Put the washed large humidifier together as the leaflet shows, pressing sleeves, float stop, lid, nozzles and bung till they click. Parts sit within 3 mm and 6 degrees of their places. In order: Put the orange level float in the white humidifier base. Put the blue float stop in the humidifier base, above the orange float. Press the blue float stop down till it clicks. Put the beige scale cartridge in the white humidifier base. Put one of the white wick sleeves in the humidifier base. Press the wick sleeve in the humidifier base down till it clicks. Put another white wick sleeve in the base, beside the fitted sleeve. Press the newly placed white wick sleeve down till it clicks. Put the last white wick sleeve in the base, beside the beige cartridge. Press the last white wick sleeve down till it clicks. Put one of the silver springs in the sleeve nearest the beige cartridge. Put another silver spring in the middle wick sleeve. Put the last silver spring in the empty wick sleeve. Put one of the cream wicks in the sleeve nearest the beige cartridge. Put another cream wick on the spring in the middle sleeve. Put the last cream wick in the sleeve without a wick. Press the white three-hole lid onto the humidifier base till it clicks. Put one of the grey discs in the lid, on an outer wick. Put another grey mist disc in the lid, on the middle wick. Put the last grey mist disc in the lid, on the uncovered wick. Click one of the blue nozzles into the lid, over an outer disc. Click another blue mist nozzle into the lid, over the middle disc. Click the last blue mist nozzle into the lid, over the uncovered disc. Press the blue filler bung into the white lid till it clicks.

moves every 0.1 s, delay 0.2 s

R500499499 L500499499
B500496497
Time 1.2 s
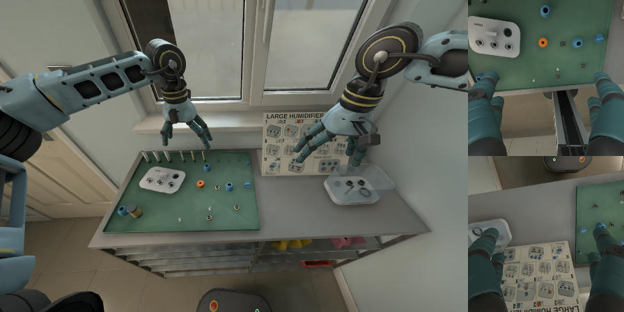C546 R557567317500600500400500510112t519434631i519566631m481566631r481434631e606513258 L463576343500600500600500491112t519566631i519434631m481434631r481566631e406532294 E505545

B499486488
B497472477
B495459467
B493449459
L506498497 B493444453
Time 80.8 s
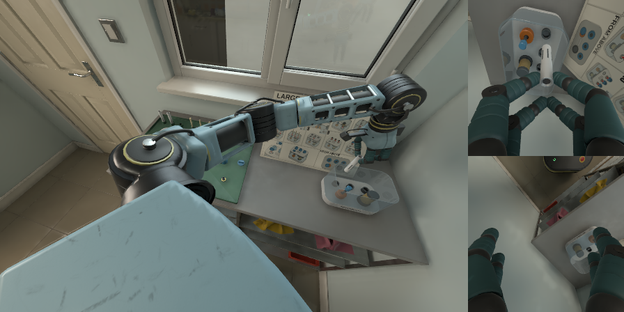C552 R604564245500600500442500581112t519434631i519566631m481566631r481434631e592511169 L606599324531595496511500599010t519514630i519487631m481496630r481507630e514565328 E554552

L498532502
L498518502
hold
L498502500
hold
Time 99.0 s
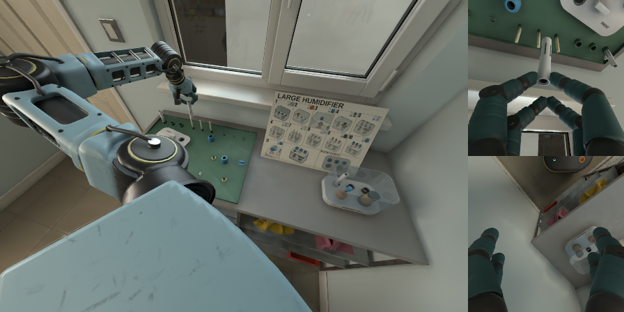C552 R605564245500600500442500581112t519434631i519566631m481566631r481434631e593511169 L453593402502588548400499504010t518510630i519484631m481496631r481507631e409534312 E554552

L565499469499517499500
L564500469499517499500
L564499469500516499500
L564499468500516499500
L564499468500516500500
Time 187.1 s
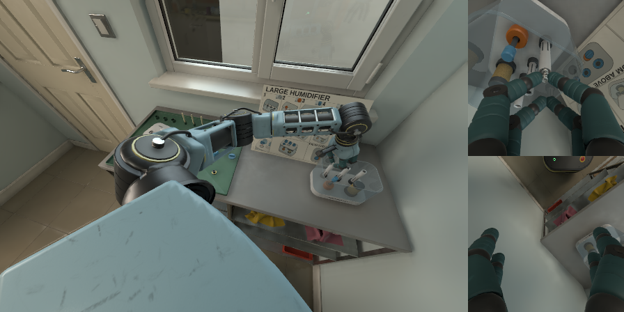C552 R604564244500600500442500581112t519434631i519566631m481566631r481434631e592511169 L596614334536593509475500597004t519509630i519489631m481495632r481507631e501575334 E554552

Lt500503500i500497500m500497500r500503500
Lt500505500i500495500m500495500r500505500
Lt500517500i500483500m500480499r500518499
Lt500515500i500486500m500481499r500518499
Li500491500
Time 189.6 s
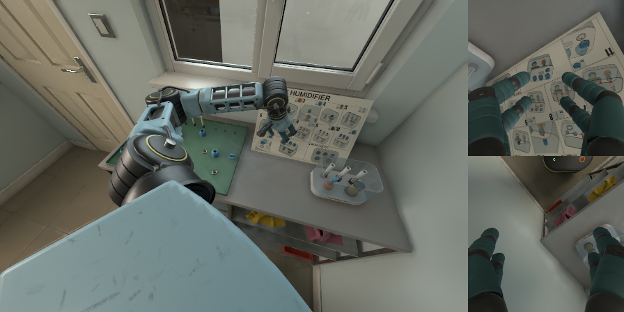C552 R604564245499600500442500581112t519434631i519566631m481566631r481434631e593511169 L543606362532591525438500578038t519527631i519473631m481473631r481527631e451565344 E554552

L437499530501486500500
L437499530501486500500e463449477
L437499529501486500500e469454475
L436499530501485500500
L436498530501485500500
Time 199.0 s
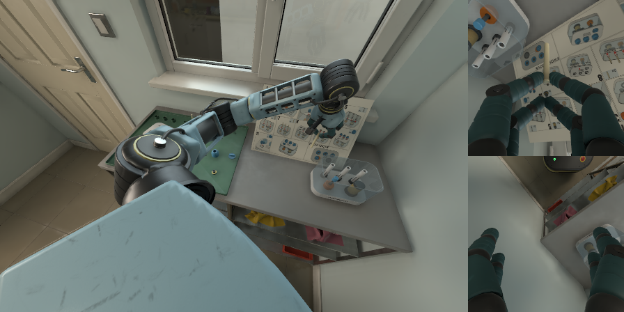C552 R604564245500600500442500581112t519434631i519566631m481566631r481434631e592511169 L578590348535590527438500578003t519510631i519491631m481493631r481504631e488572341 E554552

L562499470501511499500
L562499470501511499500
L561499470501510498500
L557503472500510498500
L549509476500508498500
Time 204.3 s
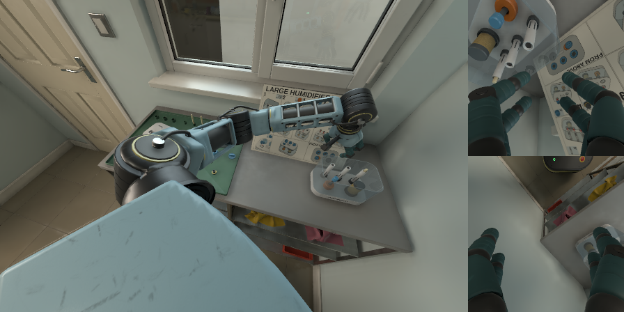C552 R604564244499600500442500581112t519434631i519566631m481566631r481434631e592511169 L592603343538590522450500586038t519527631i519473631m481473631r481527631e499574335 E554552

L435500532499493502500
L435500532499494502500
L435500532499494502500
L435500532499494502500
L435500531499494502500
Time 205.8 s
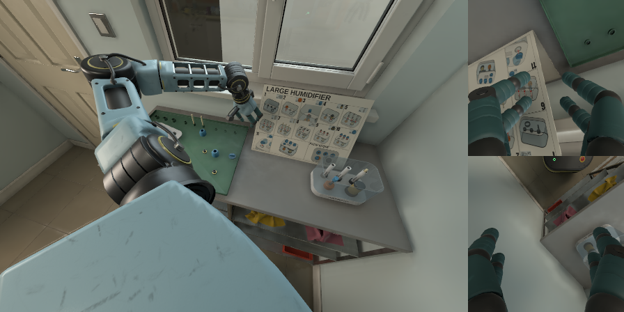C552 R605564245500600500442500581112t519434631i519566631m481566631r481434631e593511169 L513604383528592529428500570038t519527631i519473631m481473631r481527631e430542337 E554552

L436499531500493501500
L436499530500493501500
L436499530500493501500
L436500531499494501500
L437503532499494501500
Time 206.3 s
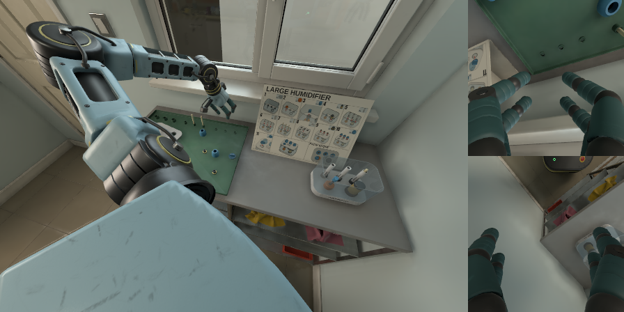C552 R605564245500600500442500581112t519434631i519566631m481566631r481434631e593511169 L487604396525592530422500563038t519527631i519473631m481473631r481527631e424527328 E554552

L438507532499494501500
L445513531500495501500
L454519530
L468522524
L483522517
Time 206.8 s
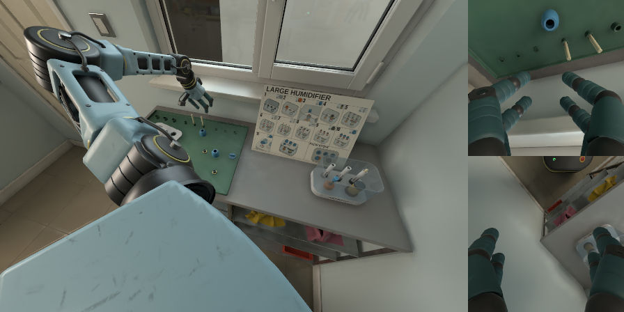C552 R605564245500600500442500581112t519434631i519566631m481566631r481434631e593511169 L462607410522593530418501557038t519527631i519473631m481473631r481527631e422529327 E554552

L493516509
L499509503501499501500
L500503500
hold
hold
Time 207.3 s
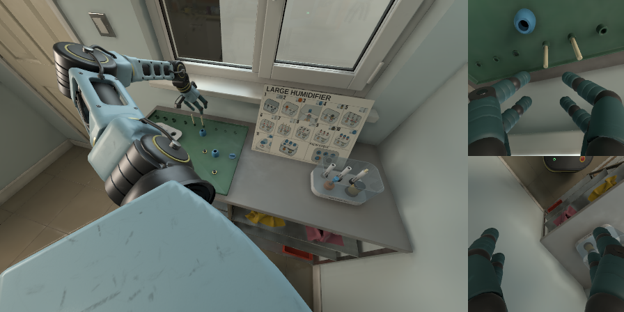C552 R605564245500600500442500581112t519434631i519566631m481566631r481434631e593511169 L456614416521593531417501556038t519527631i519473631m481473631r481527631e424535330 E554552

hold
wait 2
L501499498
L502498497
hold
hold
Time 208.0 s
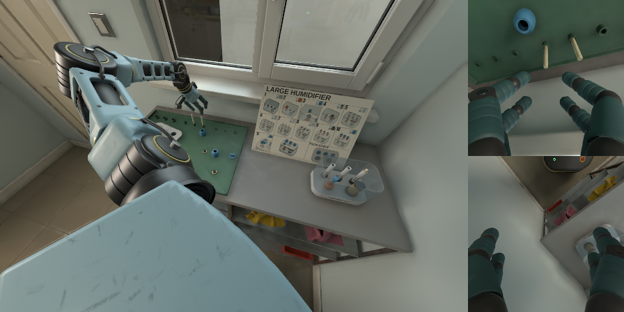C552 R605564245500600500442500581112t519434631i519566631m481566631r481434631e593511169 L456615416521593531417500555038t519527631i519473631m481473631r481527631e424535331 E554552

L500499498
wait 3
Le498505500
Le495512499
Le494514498
Le494516498
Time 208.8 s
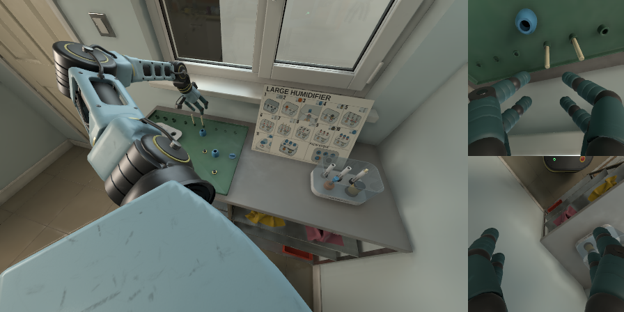C552 R605564245500600500442500581112t519434631i519566631m481566631r481434631e593511169 L456614416521593531417500555038t519527631i519473631m481473631r481527631e424535330 E554552

Le495515498
Le496514499
Le496515499
hold
hold
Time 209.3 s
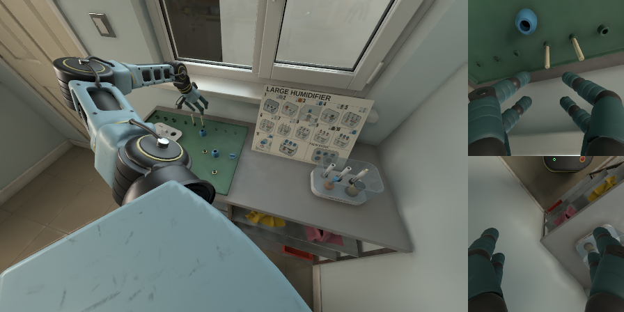C552 R605564245500600500442500581112t519434631i519566631m481566631r481434631e593511169 L456615416521593531417500555038t519527631i519473631m481473631r481527631e421541329 E554552

hold
hold
hold
L502506503t500495500i500505500m500505500r500495500
L505515508
L506523511t500495500i500505500m500505500r500495500
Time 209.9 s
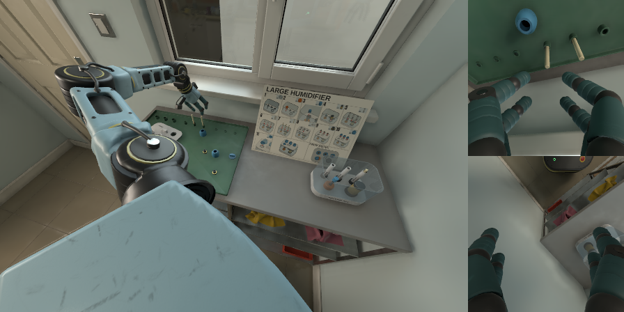C552 R605564245500600500442500581112t519434631i519566631m481566631r481434631e593511169 L456615416521593531417500555038t519527631i519473631m481473631r481527631e420544329 E554552

L506525510t500495500i500505500m500505500r500495500
L503522506t500495500i500505500m500505500r500495500
L502517502t500495500i500505500m500505500r500495500
L500510499t500495500i500505500m500505500r500495500
Lt500495500i500505500m500505500r500495500
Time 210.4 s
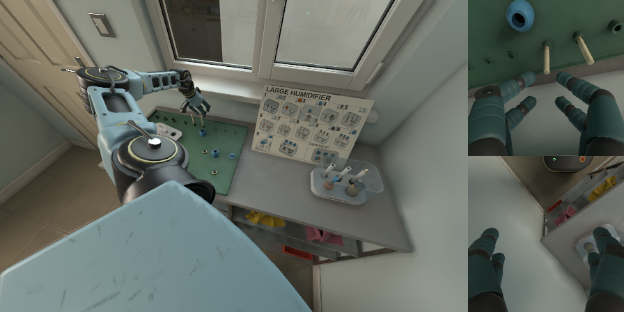C552 R605564245500600500442500581112t519434631i519566631m481566631r481434631e593511168 L459623420521593531417500555023t519519631i519480631m481480631r481520631e425547333 E554552

L500501499t500495500i500505500m500505500r500495500
L500501499t500495500i500505500m500505500r500495500
Lt500495500i500505500m500505500r500495500
Lt500495500i500505500m500505500r500495500
Lt500499500i500501500m500505500r500495500
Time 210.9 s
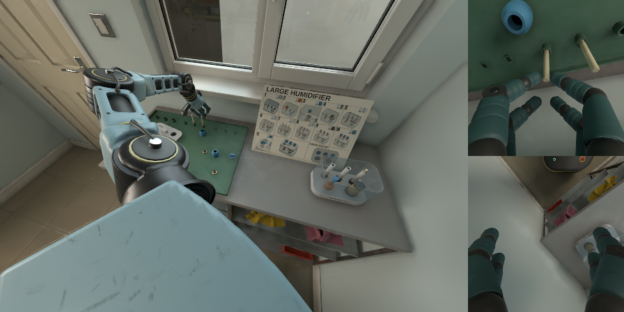C552 R605564245500600500442500581112t519434631i519566631m481566631r481434631e593511169 L459626420521593531417500555008t519511631i519487631m481487631r481513631e427548334 E554552

Lm500505500r500495500
Lt500497499i500503499m500501500r500499500
Lt500494498i500509497m500504498r500496498
Lt500491496i500513494m500509495r500491495
Li500513495
Lt500492497
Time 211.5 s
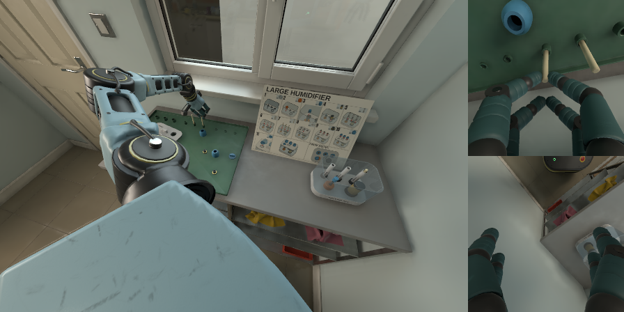C552 R605564245500600500442500581112t519434631i519566631m481566631r481434631e593511169 L459626420521593531417500555004t519509631i519488632m481493631r481507631e427548334 E554552

hold
hold
L500489499
L499478498
L497465494
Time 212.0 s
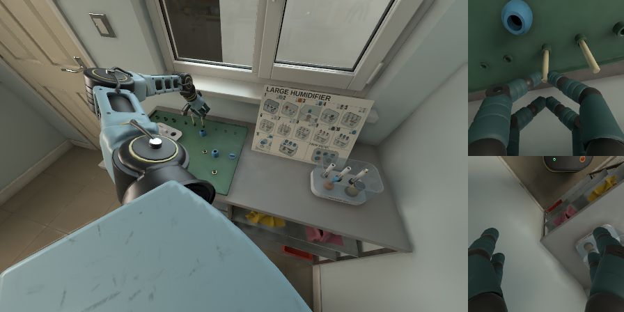C552 R605564245500600500442500581112t519434631i519566631m481566631r481434631e593511169 L459626420521593531417500555003t519508631i519489632m481494630r481506630e427548334 E554552

L493455489500501500500
L491446483e479490481
L490440479e478490478
L499440473e479491477
L511445469500501500500
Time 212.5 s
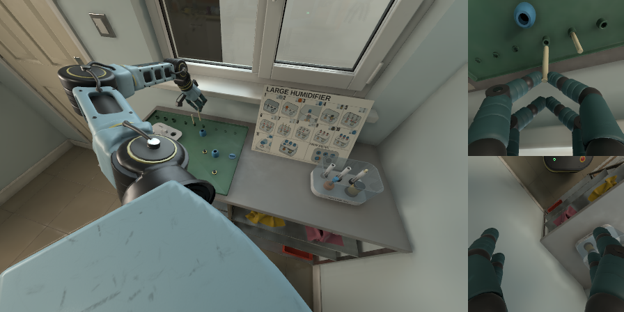C552 R605564245500600500442500581112t519434631i519566631m481566631r481434631e593511169 L457610417521593531417500556003t519508631i519489632m481494630r481506630e421544330 E554552

L529458466499503500500
L544472464499505500500
L555484465499506500500
L561492466499507500500
L563496466499507499500
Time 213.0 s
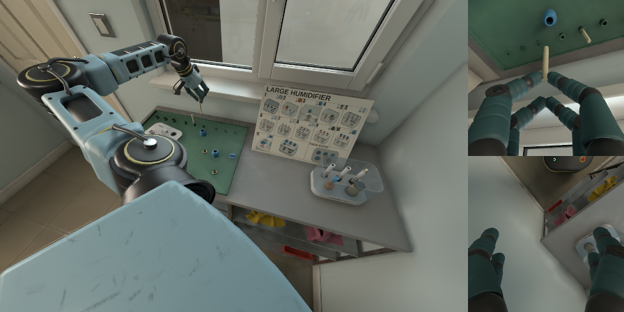C552 R605564245500600500442500581112t519434631i519566631m481566631r481434631e593511169 L466592405521593531419499558003t519508631i519489632m481494630r481506630e415540322 E554552

L563498466499507499500
L563499466500507499500
L563498467500507500500
L563498467500507500500
L563498467499507499500
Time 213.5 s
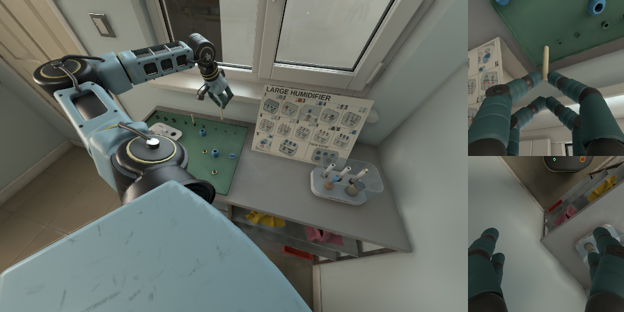C552 R605564245500600500442500581112t519434631i519566631m481566631r481434631e593511169 L491590391524593528425499566003t519508631i519489632m481494630r481506630e418540326 E554552

L563498467500507499500
L563498467500507499500
L562498467500507499500
L562498466500507499500
L562498467500507499500e551516524
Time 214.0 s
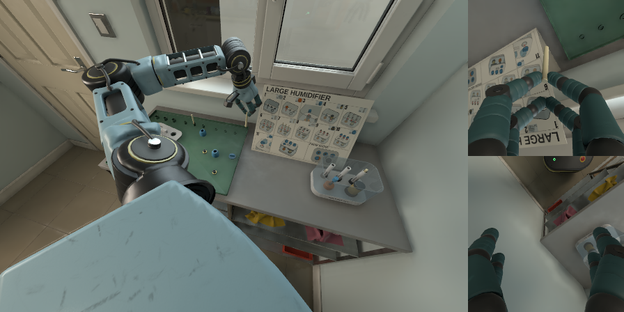C552 R605564245500600500442500581112t519434631i519566631m481566631r481434631e593511169 L518590378526593526431499573003t519508631i519489632m481494630r481506630e430545337 E554552

L562498467500507500500e555513521
L563498467500507500500
L562497467500507500500
L562498467500507499500
L562497467501506499500
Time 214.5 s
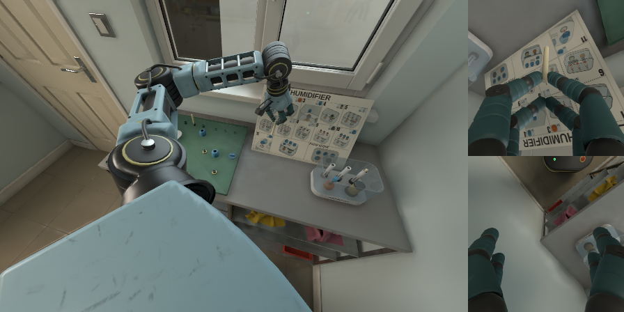C552 R604564245500600500442500581112t519434631i519566631m481566631r481434631e593511169 L544589364529593522439500579003t519508631i519489632m481494630r481506630e450552346 E554552

L562498466501506499500
L562498467501506499500
L562498467500507499500
L562498467500507499500
L562498467500507499500
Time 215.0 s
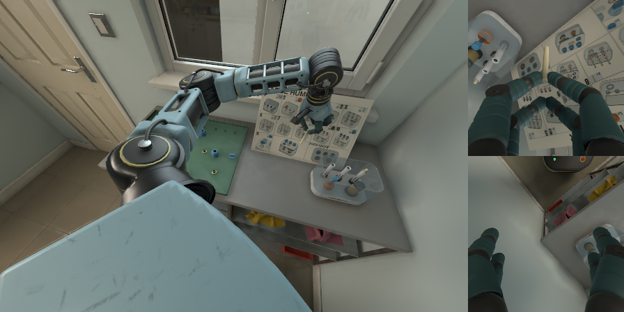C552 R604564245500600500442500581112t519434631i519566631m481566631r481434631e592511169 L570589351530593520446499584003t519508631i519489632m481494630r481506630e476555348 E554552

L561499467500507499500
L561499468501507499500
L559500469501506498500
L551508473501505498500
L540516478500504498500
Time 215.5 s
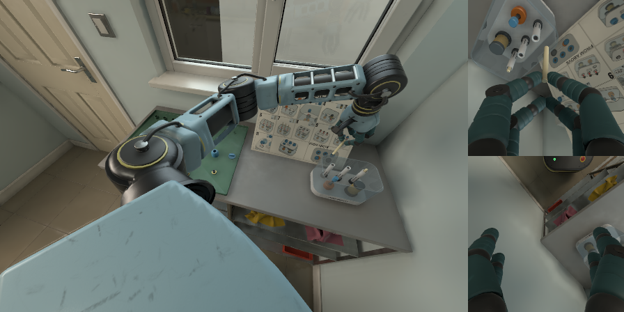C552 R604564244500600500442500581112t519434631i519566631m481566631r481434631e592511169 L596588338532593516455500589003t519508631i519489632m481494630r481506630e501554339 E554552

L525521487
L512521494500501499500
L503515499
hold
hold
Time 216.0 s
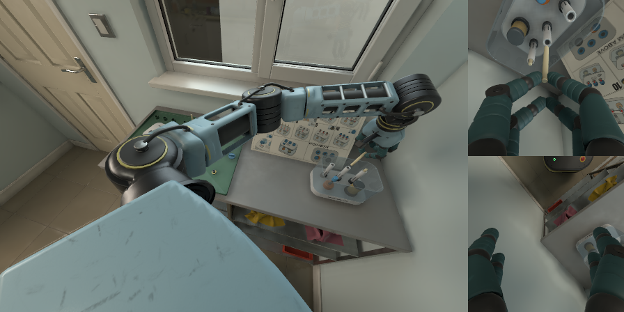C552 R604564244500600500442500581112t519434631i519566631m481566631r481434631e592511169 L609595330533593515459500591003t519508631i519489632m481494630r481506630e515555329 E554552

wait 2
L499499500
hold
L498502501499500499500
L497505502497500499500
L497509503
L497512502
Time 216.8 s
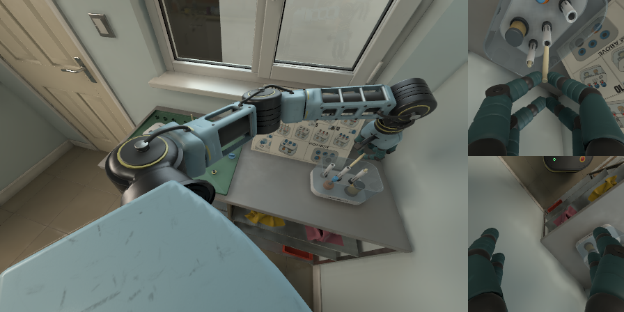C552 R604564244500600500442500581112t519434631i519566631m481566631r481434631e592511169 L610596331534593515459500591003t519508631i519489632m481494630r481506630e515556329 E554552

L498518501
L499525499
L499531499
L498533499
L498528500
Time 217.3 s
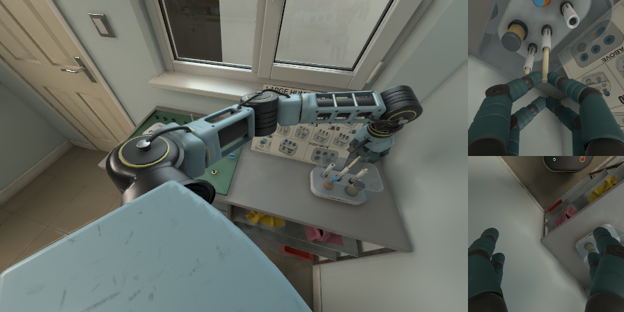C552 R604564244500600500442500581112t519434631i519566631m481566631r481434631e592511169 L609602331534593513459503591003t519508631i519489632m481494630r481506630e514559329 E554552

L498522500
hold
hold
L499501499
hold
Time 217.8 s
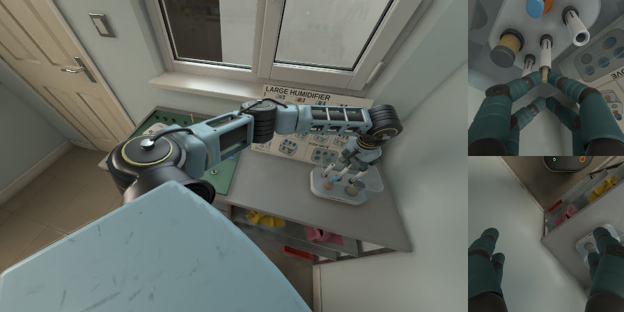C552 R604564244500600500442500581112t519434631i519566631m481566631r481434631e592511169 L609613331534593513459503591003t519508631i519489632m481494630r481506630e514564328 E554552

hold
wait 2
L498499500
L498499501
hold
L498499501
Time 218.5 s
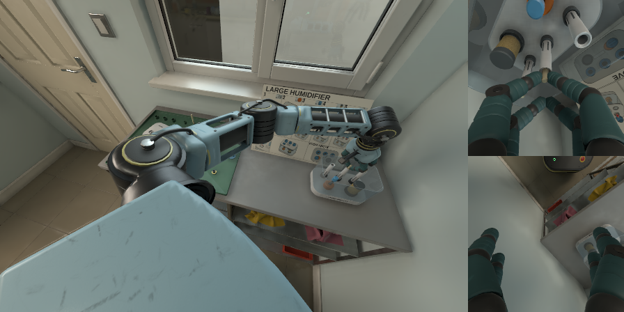C552 R604564244500600500442500581112t519434631i519566631m481566631r481434631e592511169 L609614331534593513459503591003t519508631i519489632m481494630r481506630e514564328 E554552

hold
hold
Lt500497498i500507497m500504498r500496498
L498498500t500501500i500501500m500501500r500501500
Lt500502500i500498500m500498500r500502500
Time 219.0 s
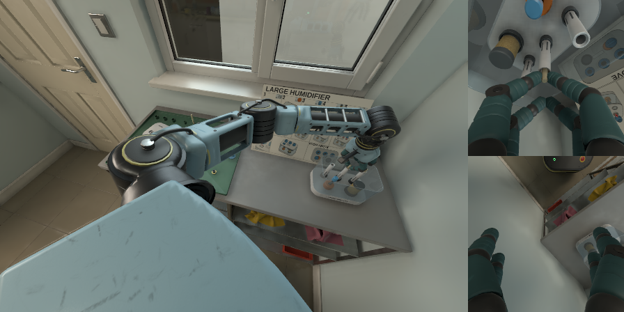C552 R604564244500600500442500581112t519434631i519566631m481566631r481434631e592511169 L609614332534593513459503591003t519508631i519489632m481494630r481506630e513564329 E554552

L498496500t500504500i500496500m500496500r500504500
L498487500t500511500i500490499m500489500r500510500
L496477501t500517500i500483499m500482501r500518501
L488473505500498500500i500488499m500484501
L476475511500496500500i500494499
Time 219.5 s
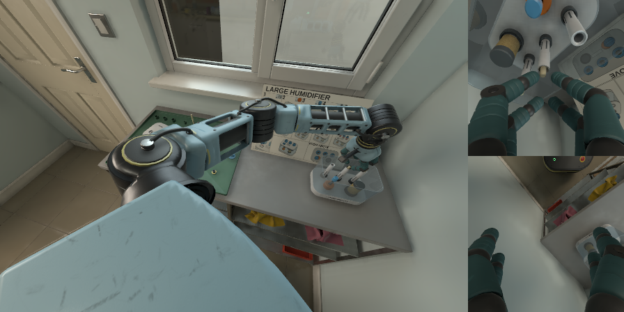C552 R604564244500600500442500581112t519434631i519566631m481566631r481434631e592511169 L609612332534593513459503591018t519516631i519482632m481487630r481513631e513563329 E554552

L462484519500493500500m500495500r500505500
L450491525500491500500
L442497529500489500500
L438499531500489500500
L436501532500488501500e444497523
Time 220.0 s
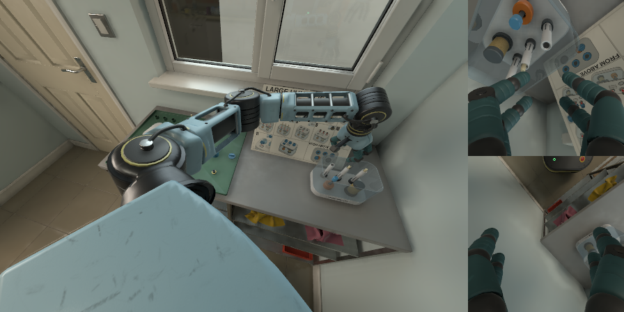C552 R604564244499600500442500581112t519434631i519566631m481566631r481434631e592511169 L597604338534593516452503587038t519527631i519473631m481473631r481527631e504561336 E554552

L435501532500488501500e442495519
L435501531500487501500
L435501531499487501500
L436500531499487501500
L436500532500488501500
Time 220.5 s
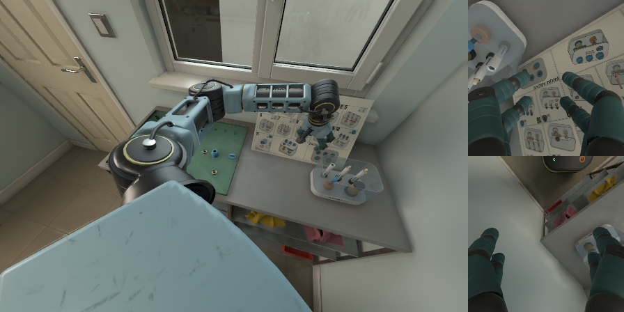C552 R604564244499600500442500581112t519434631i519566631m481566631r481434631e592511169 L571604351531592522437503578038t519527631i519473631m481473631r481527631e480561346 E554552

L436500532500488502500
L436500531500488502500
L436500531500487501500
L436500531500487501500
L436499531500487501500
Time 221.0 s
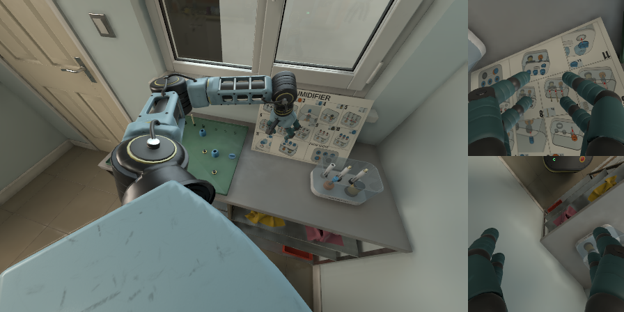C552 R604564245500600500442500581112t519434631i519566631m481566631r481434631e593511169 L545604365526593527425502566038t519527631i519473631m481473631r481527631e456557347 E554552

L436499531500488501500
L436499530500488501500
L436499530500488501500
L437499530501487501500
L437499530501487501500
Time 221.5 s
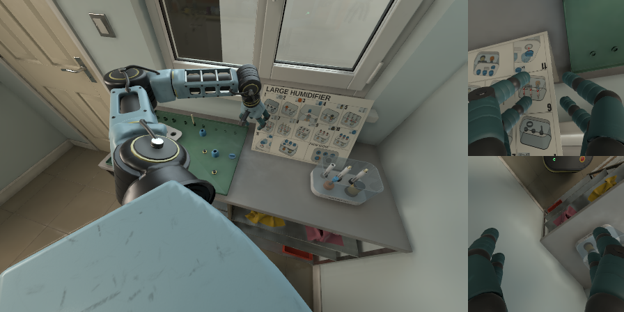C552 R605564245500600500442500581112t519434631i519566631m481566631r481434631e593511169 L519604378521593531414502552038t519527631i519473631m481473631r481527631e436550340 E554552

L437499530501487501500
L437499530500488501500e476489479
L437499530500488501500e479490480
L437499529500488500500e484491483
L437500529501487501500e487491485
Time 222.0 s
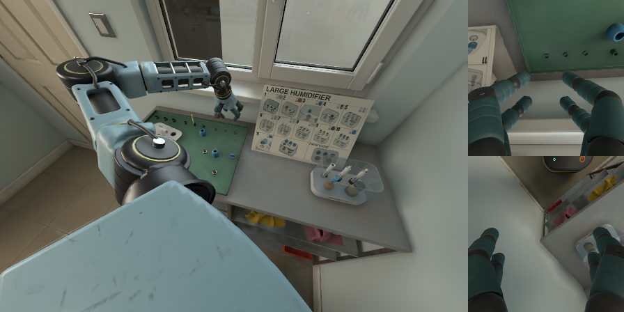C552 R605564245500600500442500581112t519434631i519566631m481566631r481434631e593511169 L493604392514593534407501536038t519527631i519473631m481473631r481527631e423542331 E554552

L437499529501487501500e490494488
L437500530501488501500e493498492
L437502531500488501500
L438506531501488501500
L441509531501489501500
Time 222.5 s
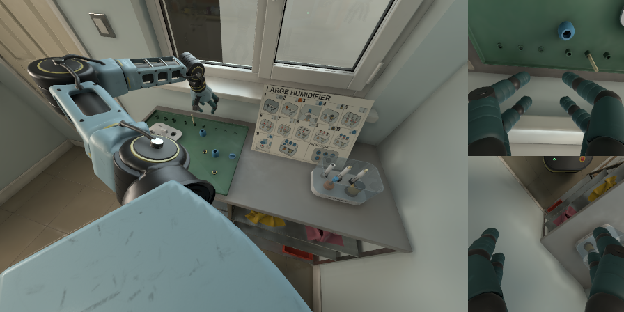C552 R605564245500600500442500581112t519434631i519566631m481566631r481434631e593511169 L466605405508593537402501519038t519527631i519473631m481473631r481527631e417539325 E554552

L450515530501492501500
L460519527
L475521521
L486519514
L495512506
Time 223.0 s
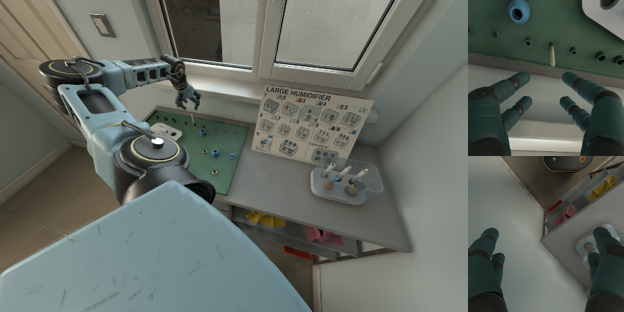C552 R605564245500600500442500581112t519434631i519566631m481566631r481434631e593511169 L445610418503593537400500507038t519527631i519473631m481473631r481527631e418540326 E554552

L499506501
hold
hold
hold
hold
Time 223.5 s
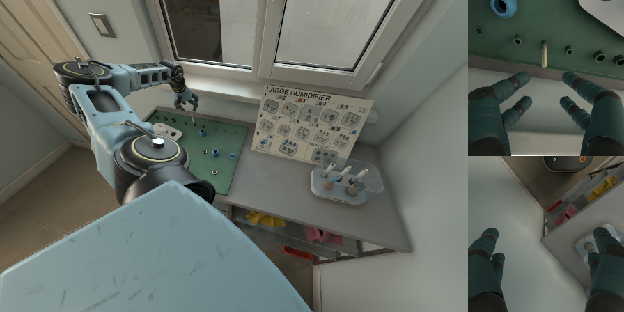C552 R605564245500600500442500581112t519434631i519566631m481566631r481434631e593511169 L443615420502593537400500507038t519527631i519473631m481473631r481527631e421542329 E554552

hold
hold
L501498498
hold
L501499498
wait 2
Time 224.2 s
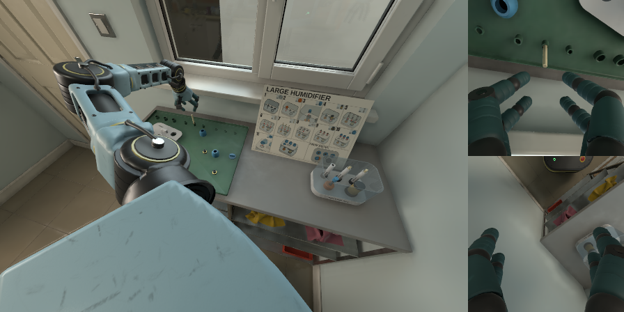C552 R605564245500600500442500581112t519434631i519566631m481566631r481434631e593511169 L443615420502593538400500507038t519527631i519473631m481473631r481527631e421542329 E554552

L501507504t500494500i500504501m500505500r500494500
L502515508500500499500
L502523511t500494500i500505500m500505500r500494500
L502525510t500494500i500506500m500505500r500494500
L501522506t500494500i500506500m500505500r500494500
L500517502t500494500i500506500m500505500r500494500
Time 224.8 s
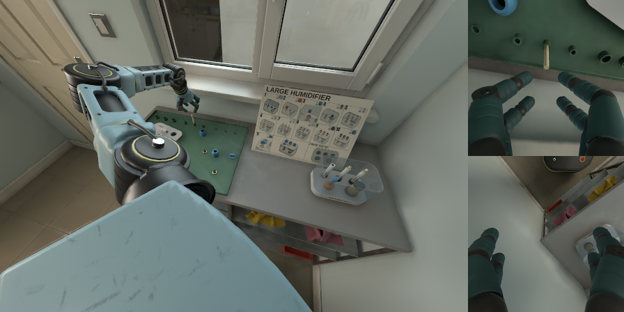C552 R605564245500600500442500581112t519434631i519566631m481566631r481434631e593511169 L444619423503593537400501507029t519522631i519476631m481478631r481522631e423544332 E554552

L500510499t500494500i500506500m500505500r500494500
Lt500494500i500506500m500505500r500494500
L500501499t500494500i500506500m500505500r500494500
L500501499t500494500i500506500m500505500r500494500
Lt500494500i500506500m500505500r500494500
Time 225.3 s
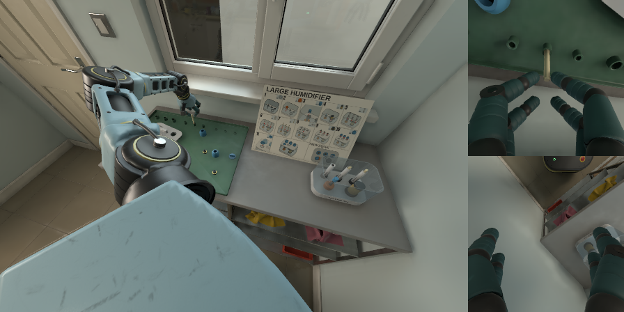C552 R605564245500600500442500581112t519434631i519566631m481566631r481434631e593511169 L444626425503593537400501507011t519512631i519485631m481485631r481513631e426547334 E554552

Lt500500499i500501500m500505500r500494500
Li500501499m500505500
Lt500500499m500505500
Lt500494499i500508498m500504498r500495498
Lt500491497i500512495m500508495r500490495
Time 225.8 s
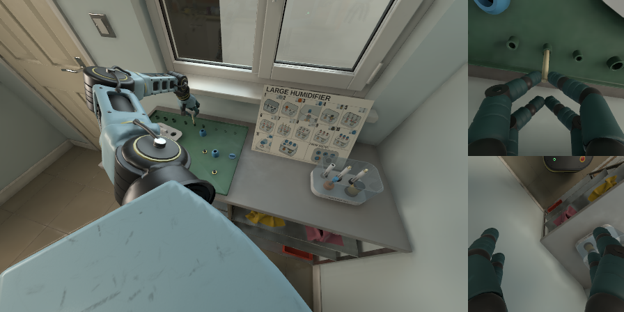C552 R605564245500600500442500581112t519434631i519566631m481566631r481434631e593511169 L444626425503593537400501507006t518509631i519487632m481491631r481506632e427547334 E554552

Lt500491497i500513495m500509495r500490494
hold
hold
L499489499r500491496
L499477498
L499463493500500500500
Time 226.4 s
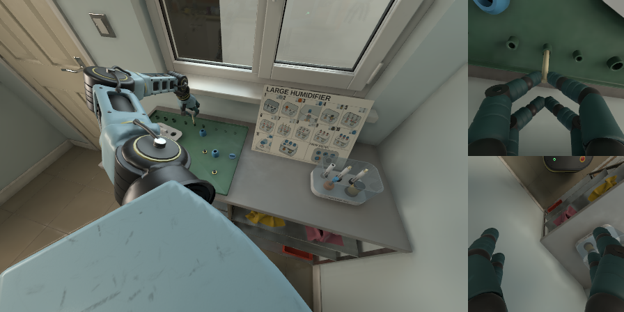C552 R605564245500600500442500581112t519434631i519566631m481566631r481434631e593511169 L444627425503593537400500507003t518508631i519488632m481493631r481504630e427547334 E554552

L499452486
L500443478e477486478
L502437473e476486474
L512440468500502500500e479486475
L525447465499503500500
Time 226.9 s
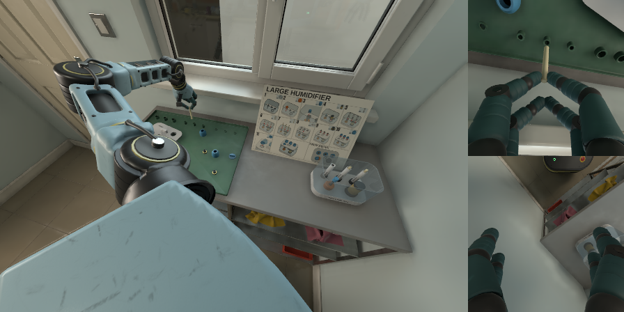C552 R605564244500600500442500581112t519434631i519566631m481566631r481434631e593511169 L444610420503593538400500507003t518508631i519488632m481493631r481504631e421542329 E554552

L541461463499507500500
L553474463499510500500
L560486464499513500500
L564493465499514499500
L565497466499514499500e507504510
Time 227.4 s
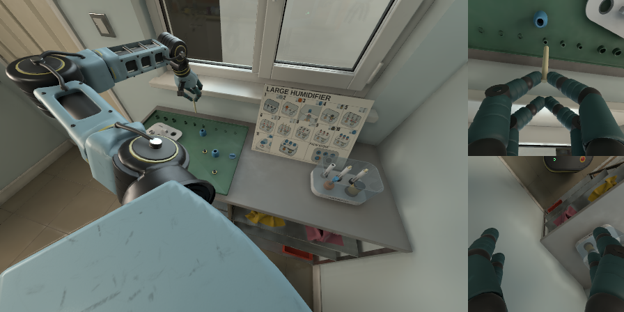C552 R605564245500600500442500581112t519434631i519566631m481566631r481434631e593511169 L457592406505593537401500514003t518507631i519488632m481493631r481504631e414537321 E554552

L565498465500514499500e510508514
L566498465500514499500
L566498465500514499500
L566498466499514499500
L565498466499514500500
